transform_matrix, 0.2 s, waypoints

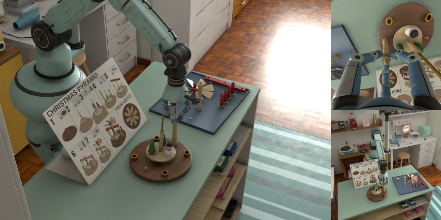R 553 -68 150, 0 -2 -100, -72 -69 2, 19, tips 0 -17 146, 15 9 146, -16 9 146. Base. Camera 1080 -1228 1114, -36 73 -59, 90 44 0
matrix: 0.694 -0.720 -0.001 0.553 -0.720 -0.694 -0.024 -0.068 0.017 0.017 -1.000 0.150; gripper: 0.019; thumb: 0.000 -0.017 0.146; index: 0.015 0.009 0.146; middle: -0.016 0.009 0.146
base: 0.000 0.000 0.000

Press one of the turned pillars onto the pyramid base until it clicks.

matrix: 0.694 -0.720 0.003 0.553 -0.720 -0.694 -0.020 -0.068 0.016 0.012 -1.000 0.161; gripper: 0.067; thumb: 0.000 -0.041 0.147; index: 0.036 0.021 0.146; middle: -0.037 0.021 0.146
base: -0.001 0.000 0.000
